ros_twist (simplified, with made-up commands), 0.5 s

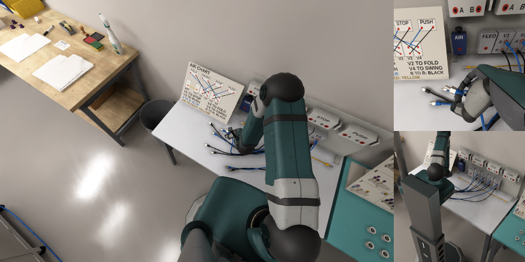R 445 259 967, 1 65 -76, 90 -35 -28, 2, tips 17 34 106, 19 57 107, 7 45 62. Base. Camera -6 205 1846, 38 22 -90, 50 -86 0

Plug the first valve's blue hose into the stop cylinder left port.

twist: {linear: {x: 0.085, y: -0.231, z: 0.085}, angular: {x: 0.16, y: 0.32, z: -0.91}}
gripper: {position: 0.000}
thumb: {thumb_x: 0.000, thumb_y: 0.000, thumb_z: 0.000}
index: {index_x: 0.000, index_y: 0.000, index_z: 0.000}
middle: {middle_x: 0.000, middle_y: 0.000, middle_z: 0.000}
cmd_vel: {linear: {x: 0.000, y: 0.000}, angular: {z: 0.000}}
